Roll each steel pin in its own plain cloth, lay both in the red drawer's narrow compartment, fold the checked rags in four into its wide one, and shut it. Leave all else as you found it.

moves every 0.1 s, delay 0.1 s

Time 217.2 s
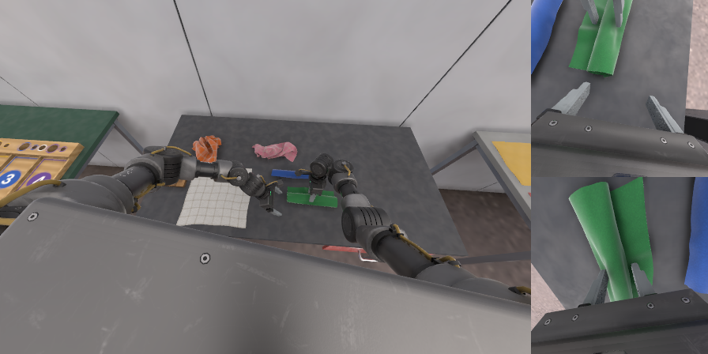C560 R555702339499599485509515598042e569628277 L517697328557582496493500400100e422610324 E512560

R501500500518500498500
R500499500518500498500
R500499500518500498500
R499499501518500499500
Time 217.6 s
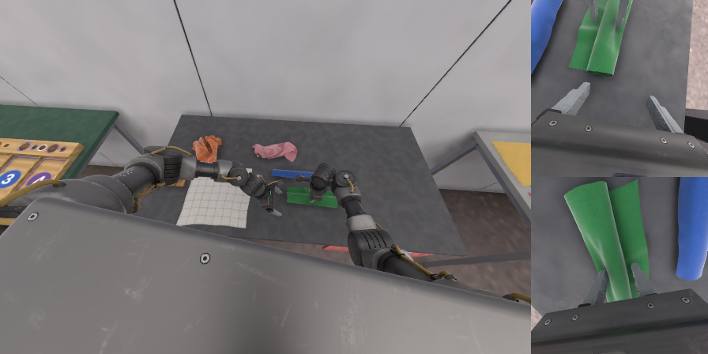C560 R555702339502600509510490599042e576635264 L517697328557582496493500400100e422610324 E512560

R500499501518500499500
R500499500518500499500
R500499500516500499500
R499500499513500499497
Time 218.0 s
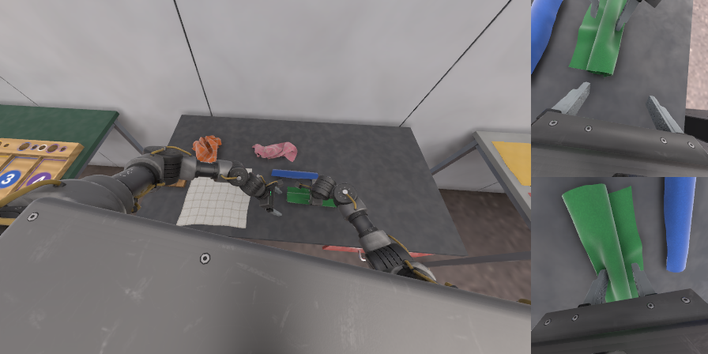C560 R555702339504594533509467594042e590635255 L517697328557582496493500400100e422610324 E512560

R499500500511499499497
R500500500510499500500
R501500500507500500500
hold
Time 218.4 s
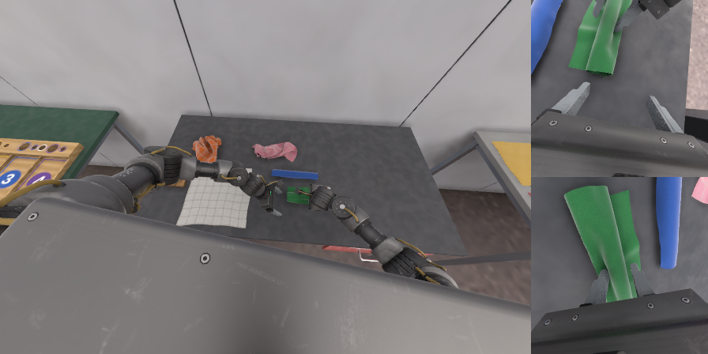C560 R555702339504589546508454588039e597633253 L517698328557582496493500400100e422610324 E512560

R500500500
hold
hold
hold
hold
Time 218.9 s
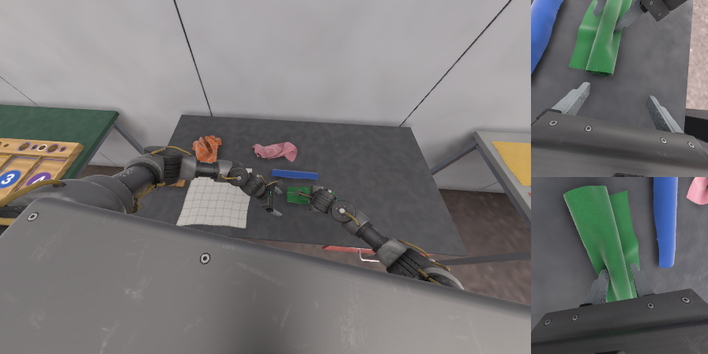C560 R555702339504588547509453588039e597633253 L517697328557582496493500400100e422610324 E512560

hold
R500501499500500500494
R500501498
hold
R500500499500500500494
hold
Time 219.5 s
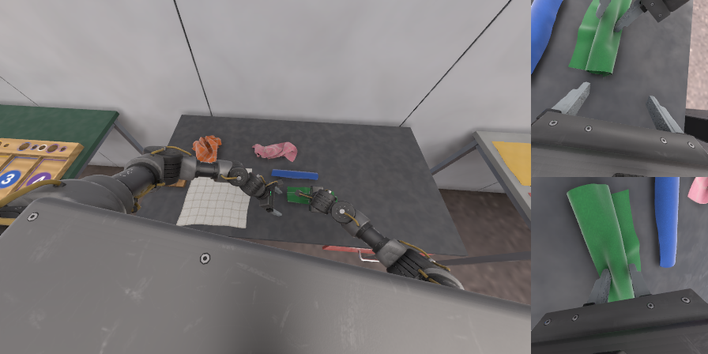C560 R555702338504588547509453588031e597633253 L517697328557582496493500400100e422610324 E512560

R499500500500500500494
hold
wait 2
R500501501494500500500
R500501502488500501500
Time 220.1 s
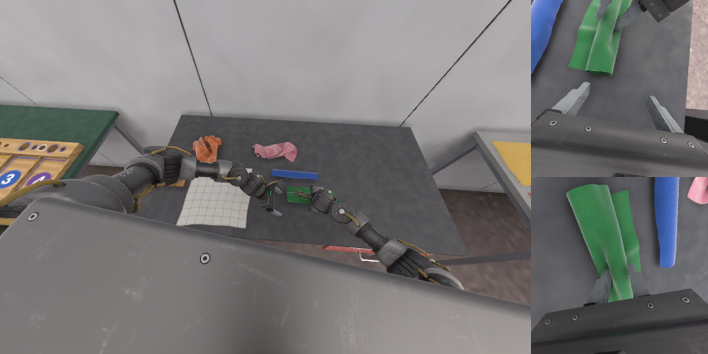C560 R555702338505589545509454589031e596633253 L517697328557582496493500400100e422610324 E512560

R500501502484500502500
R500501502484500502500
R500501501485500501500
R500501501485500501500
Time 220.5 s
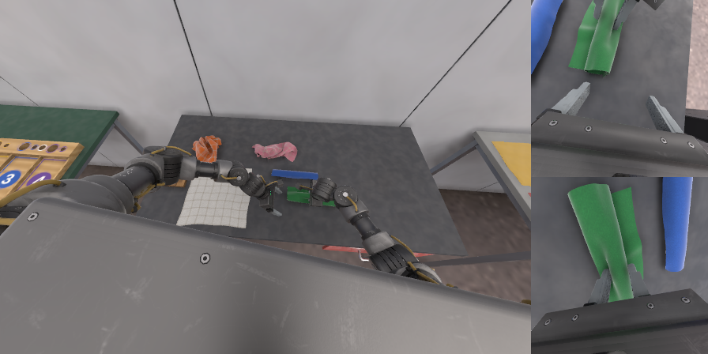C560 R555702339502597526509474596031e584635258 L517698328557582496493500400100e422610324 E512560

R500501501484500501500
R500501501484500501500
R500501501484500501500
R500501501484500501500
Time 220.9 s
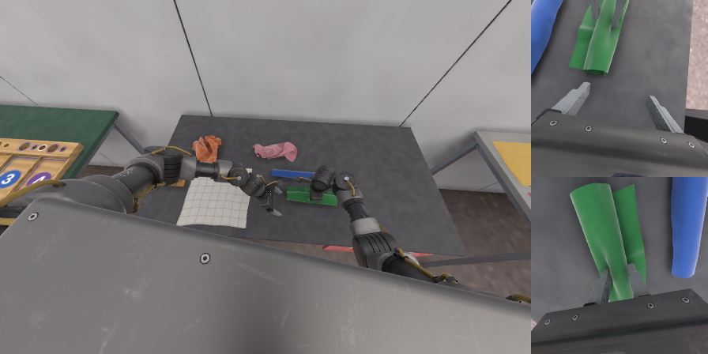C560 R555702340501600505510495599031e574632269 L517697328557582496494500400100e422610324 E512560

R500501501484500501500
R500501501485500501500
R500501501485500502500
R500501501484500502500
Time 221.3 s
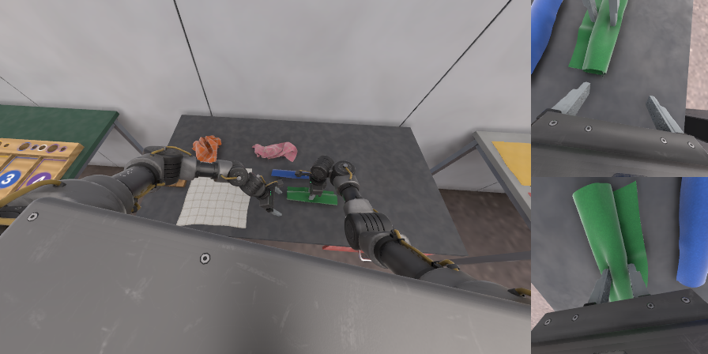C560 R555702340498599485509515598031e569624283 L517697328557582496494500400100e422610324 E512560

R500501502484500501500
R500501502486500501500
R501501501491500500500
hold
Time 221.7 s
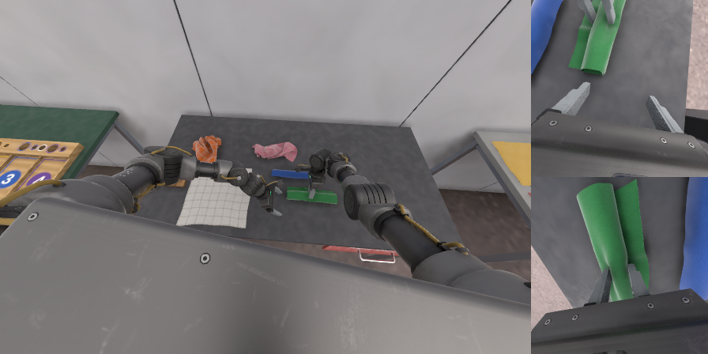C560 R555702341497594466508534594031e567610298 L517698328557582496494500400100e422610324 E512560

hold
hold
hold
hold
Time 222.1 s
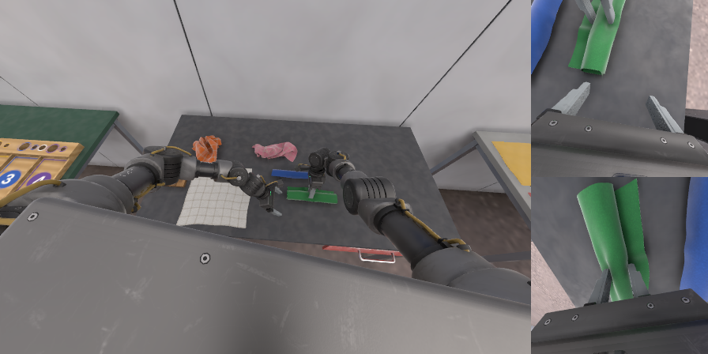C560 R554702341497594466509534594031e566609299 L517697328557582496493500400100e422610324 E512560

hold
hold
hold
hold
hold
hold
hold
hold
R501501500
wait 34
R501501500
hold
hold
hold
hold
hold
hold
hold
hold
hold
hold
hold
hold
R501501500500500500514
R502502500500500500505
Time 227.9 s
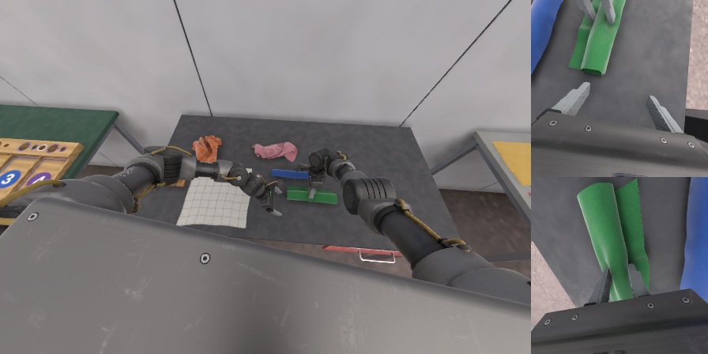C560 R555702341497594466509534594031e567609298 L517697328557582496493500400100e422610324 E512560

hold
hold
hold
hold
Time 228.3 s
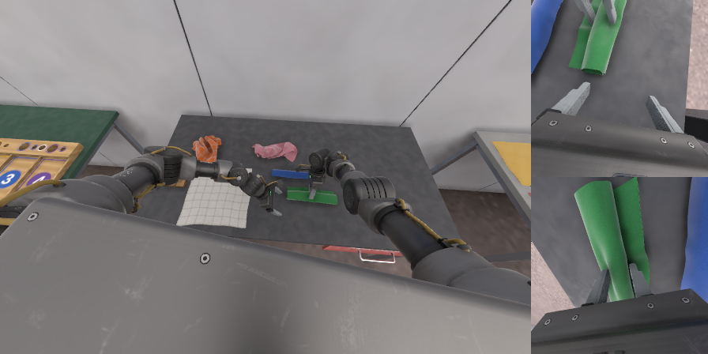C560 R555702341497594466509534594036e567609299 L517697328557582496493500400100e422610324 E512560

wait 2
R500500502505501500506
R500501503510501499500
R501502502515500499500
R500501501517500499500
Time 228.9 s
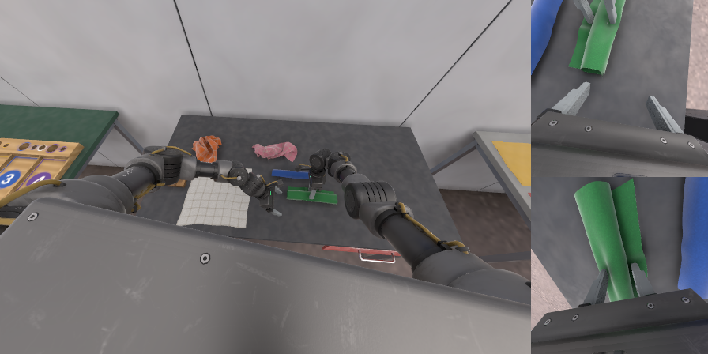C560 R555702342498596474510526596042e569616291 L517698328557582496493500400100e422610323 E512560

R501501500518500499500
R500500500518500498500
R500500500518500498500
R500500500518500498500
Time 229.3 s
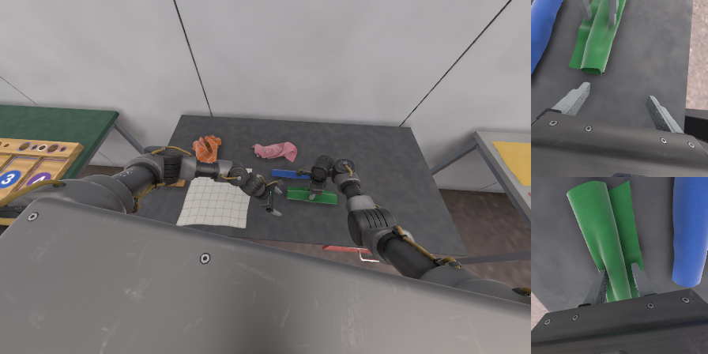C560 R555702342500600497510503599042e574628276 L517697328557582496493500400100e422610324 E512560

R500500500518500499500
R500499501518500499500
R500499501518500499500
R499499501518500499500
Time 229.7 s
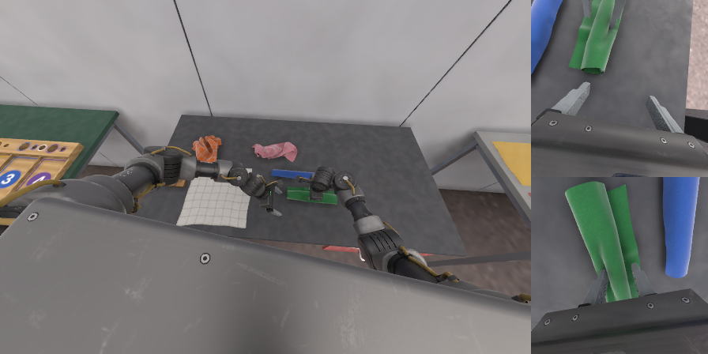C560 R555702342503598521510479597042e584633264 L517697328557582496493500400100e422610324 E512560

R499500500516499499500
R499500499513499499497
R500500499511500499500
R500500499510500499500
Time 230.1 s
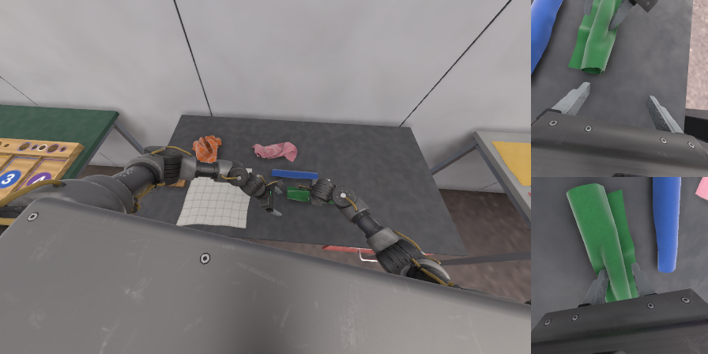C560 R555702342504592540508460591042e594633258 L517697328557582496493500400100e422610324 E512560

hold
R500501500503500500500
hold
hold
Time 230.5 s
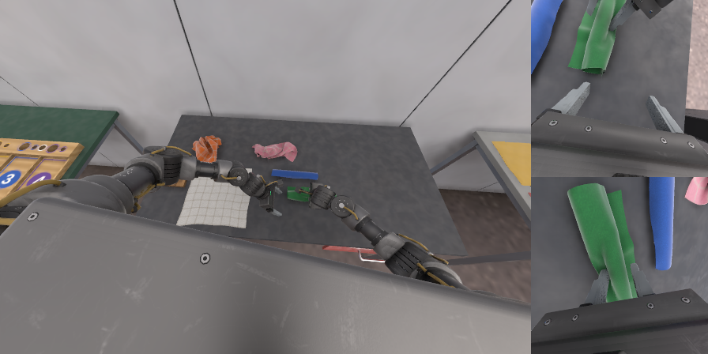C560 R555702342505588547508453588039e597632257 L517697328557582496493500400100e422610324 E512560

hold
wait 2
R500501500500500500494
R500501499
hold
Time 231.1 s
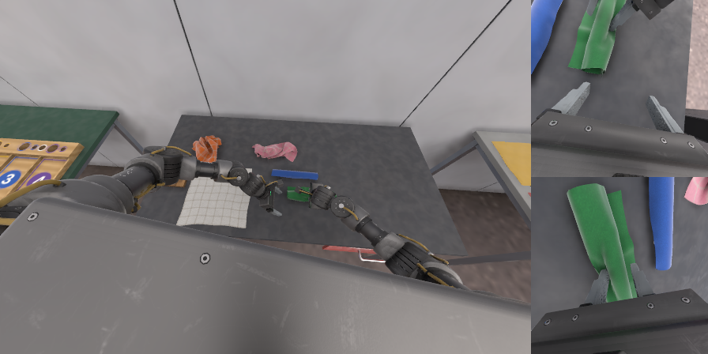C560 R555702342505588546508453588033e597632257 L517697328557582496493500400100e422610324 E512560

R500500500500500500494
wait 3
R500500500500500500494
hold
hold
R500501501494500501500
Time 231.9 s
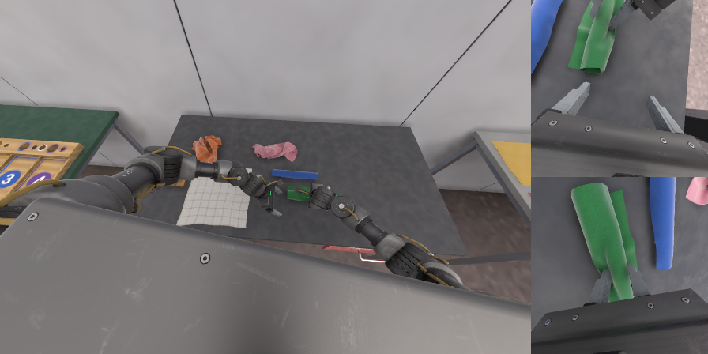C560 R555702341504589546508454588031e597632257 L517697328557582496493500400100e422610324 E512560

R500501501487500501500
R501501501482500501500
R501501500481500501500
R501501499481500501500
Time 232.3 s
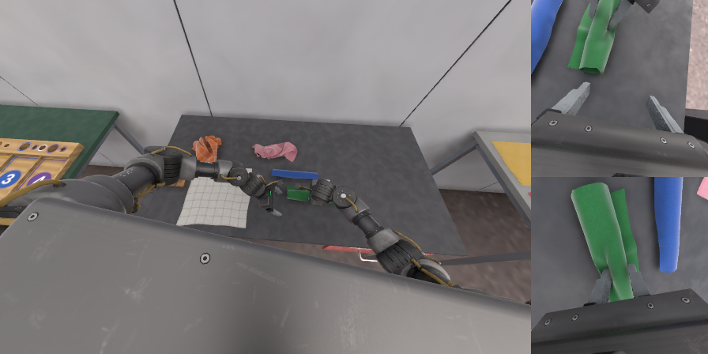C560 R555702342503595531509469595031e587633262 L517697328557582496493500400100e422610324 E512560

R501501499482500501500
R500501499482500501500
R500501499481500502500
R500501499481500502500
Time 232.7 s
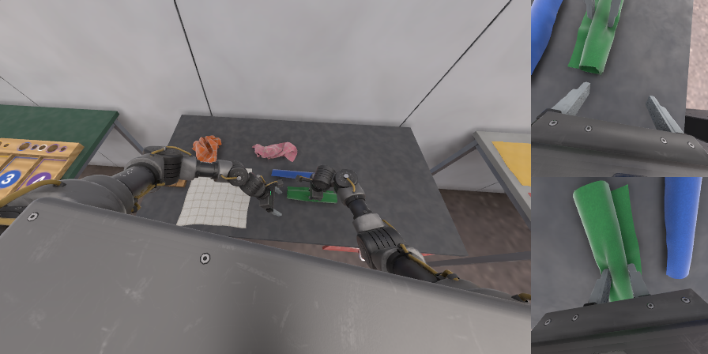C560 R555702342501600507509493599031e576629275 L517697328557582496493500400100e422610324 E512560

R500501499481500501500
R500501499481500501500
R500501499482500501500
R500501499484500501500e487459541
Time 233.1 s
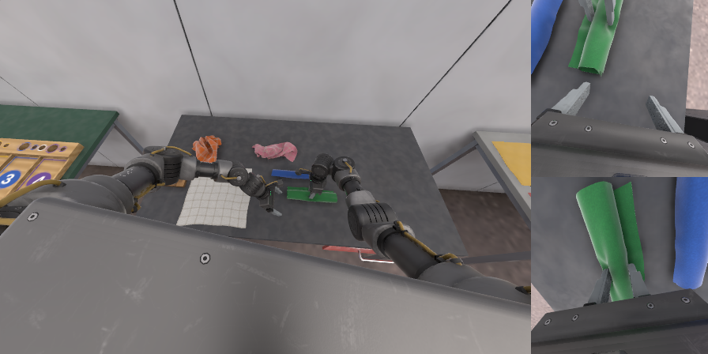C560 R555702342498598481509519598031e570616292 L517697328557582496494500400100e422610324 E512560

R501501501486500501500e483463533
R501501500488500501500
R501501498493500500500
hold
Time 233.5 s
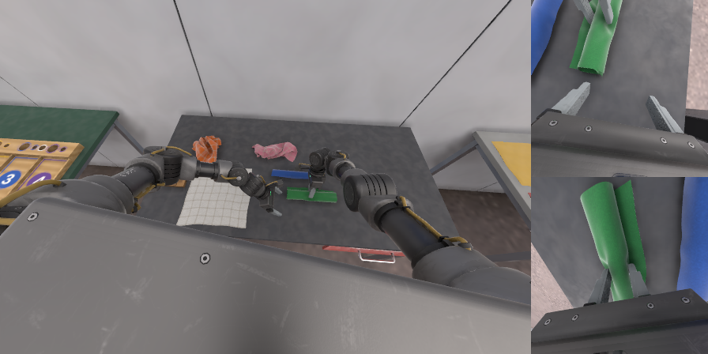C560 R554702342495593463508537593031e564605302 L517698328557582496493500400100e422610323 E512560

hold
hold
hold
hold
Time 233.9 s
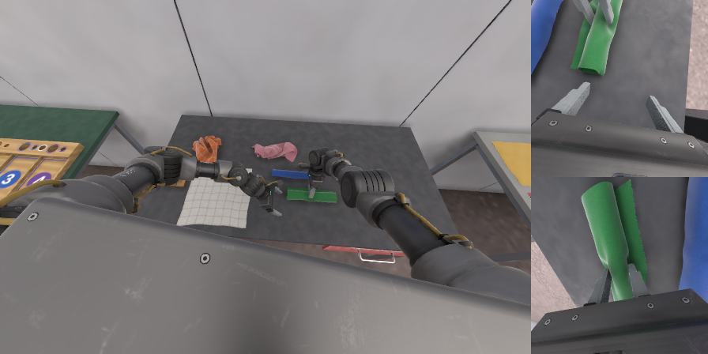C560 R554702342496593463508537592031e564605302 L517698328557582496493500400100e422610324 E512560

R502500500500500499514
R502500500500500499505
Re500505497
hold
hold
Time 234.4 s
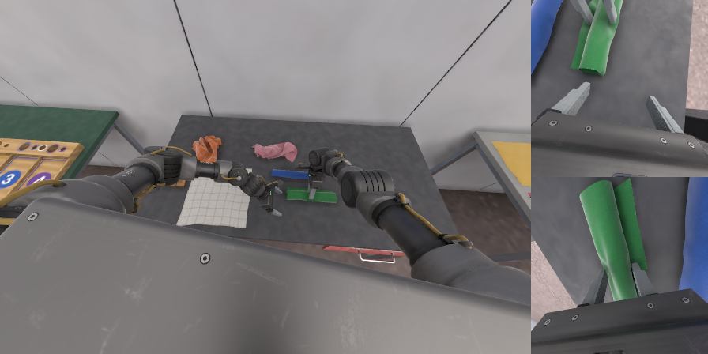C560 R555702341497593463508537592036e564606301 L517698328557582496493500400100e422610324 E512560

hold
hold
hold
hold
R500501503506501500506e508519485
